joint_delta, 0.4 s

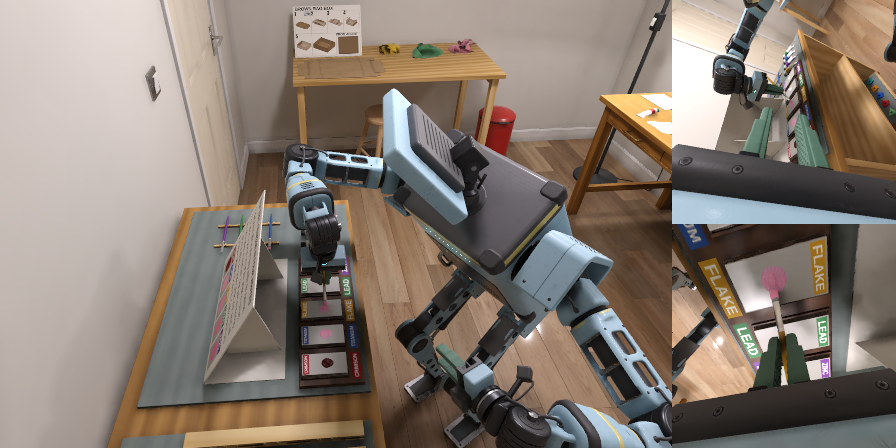R joints 139 37 -95 113 -77 99 15, 453 -173 90, -9 -16 -98, 87 -49 0, 8. L joints 70 72 -24 114 -29 71 -149, 416 231 192, -13 -97 -21, -12 22 -97, 28. Torso joints 259. Base. Camera 887 565 972, -42 -65 -63, -83 55 -1

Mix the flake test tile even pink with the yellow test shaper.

R493461503449496503488499 L500500500501500499501500 B500500500
